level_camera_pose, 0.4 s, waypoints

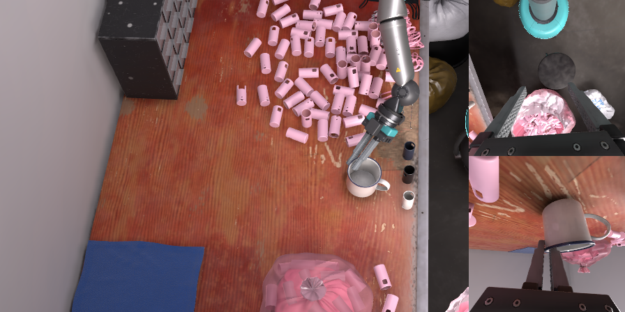R 113 1638 835, -59 60 -54, 61 -11 -79, 9. L 660 1488 844, 0 100 0, 99 0 -13, 80. Camera 1720, -11 88 47, 99 12 0
R528910459441560446561489421009 L665872461500600500599500487080

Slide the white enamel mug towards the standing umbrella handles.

R535913461441561447560490421006
